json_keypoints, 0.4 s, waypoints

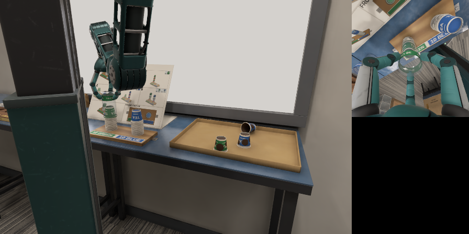R 5 394 161, -6 -8 -100, -27 -96 9, 51, tips 0 -35 152, 29 17 152, -29 17 152. Base. Camera -27 -532 356, 31 90 -31, 94 -33 -1
{"arm": {"points": [12.1, 403.5, 280.7, 14.4, 428.4, 158.1, -5.0, 360.5, 164.4], "thumb": [0.0, -34.5, 152.4], "index": [28.8, 16.6, 152.0], "middle": [-28.9, 16.7, 152.1]}, "base": [0.0, 0.0, 0.000]}

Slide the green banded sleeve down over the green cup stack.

{"arm": {"points": [12.1, 403.4, 239.2, 12.4, 421.5, 117.3, -3.1, 367.7, 122.3], "thumb": [0.0, -27.2, 150.6], "index": [19.7, 11.1, 149.6], "middle": [-19.9, 11.3, 149.7]}, "base": [0.2, -0.1, 0.000]}
